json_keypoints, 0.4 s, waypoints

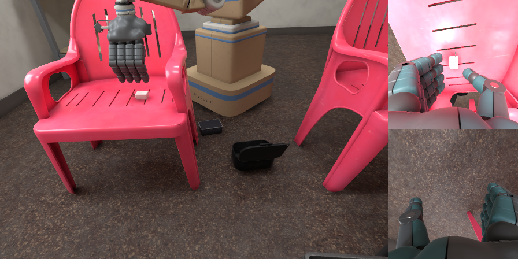R 661 -243 302, 0 0 -100, 0 100 0, 156, tips 0 -96 181, 43 93 184, 14 93 184, -14 93 184, -43 93 184. L 787 256 476, 4 4 -100, -73 -68 -6, 49, tips 0 38 180, 43 -36 184, 14 -36 184, -14 -36 184, -43 -36 184. Camera 1092 953 743, -50 -63 -59, -76 65 -4
{"right": {"points": [661.3, -242.1, 421.7, 661.0, -330.7, 302.1, 660.9, -154.3, 301.4], "thumb": [0.0, -95.8, 180.6], "index": [42.7, 92.9, 183.7], "middle": [14.2, 92.9, 183.7], "ring": [-14.2, 92.9, 183.7], "little": [-42.7, 92.9, 183.7]}, "left": {"points": [782.1, 251.1, 595.5, 762.2, 232.3, 473.8, 812.2, 279.1, 477.7], "thumb": [0.0, 38.3, 179.9], "index": [42.7, -36.0, 183.6], "middle": [14.2, -36.0, 183.6], "ring": [-14.2, -36.0, 183.6], "little": [-42.7, -36.0, 183.6]}}

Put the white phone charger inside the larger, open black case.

{"right": {"points": [661.3, -242.1, 421.9, 660.9, -330.8, 302.3, 660.9, -154.4, 301.5]}, "left": {"points": [786.6, 253.3, 522.3, 767.0, 234.3, 400.3, 816.8, 282.6, 404.6], "thumb": [0.0, 38.9, 180.0]}}
